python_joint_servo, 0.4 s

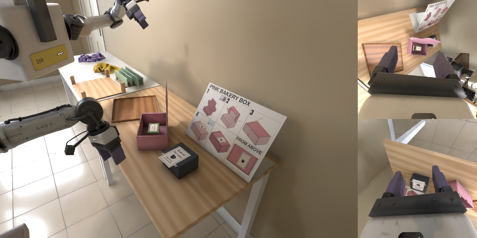R joints 47 53 -53 104 52 -84 -25, 545 -333 978, 31 -6 -95, -87 38 -31, 63. L joints 53 86 -21 136 87 -74 -105, 405 352 1300, 69 -22 -69, 20 -85 48, 83. Torso joints 500. Base. Camera 876 -778 1449, -20 82 -53, 97 24 0
right.servo_j([0.815, 0.930, -0.934, 1.824, 0.903, -1.469, -0.436])
right.gripper.move(0.063)
left.servo_j([0.924, 1.508, -0.369, 2.372, 1.521, -1.296, -1.840])
left.gripper.move(0.083)
torso.move(0.500)
base.move(0.000, 0.000, 0.000)

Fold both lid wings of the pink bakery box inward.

right.servo_j([0.903, 0.824, -0.950, 1.744, 0.985, -1.548, -0.552])
right.gripper.move(0.059)
left.servo_j([0.917, 1.354, -0.431, 2.316, 1.476, -1.391, -1.583])
left.gripper.move(0.078)
